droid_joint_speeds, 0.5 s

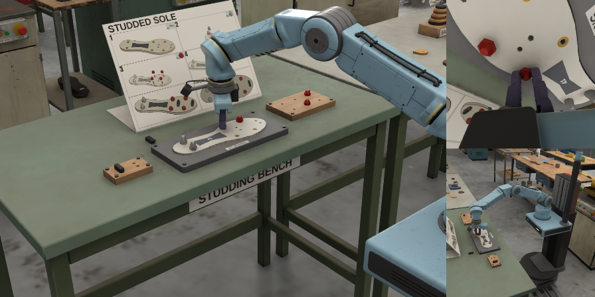R joints -14 60 -3 54 -19 78 113, 727 144 919, 0 0 -100, -83 56 0, 16. Torso joints 528. Base. Camera -480 1065 1608, 71 -54 -45, -62 -79 -3

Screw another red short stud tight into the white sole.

[0.01, 0.00, 0.01, -0.01, 0.00, 0.01, -0.03, 0.57, 0.000, 0.000, 0.000, 0.000]
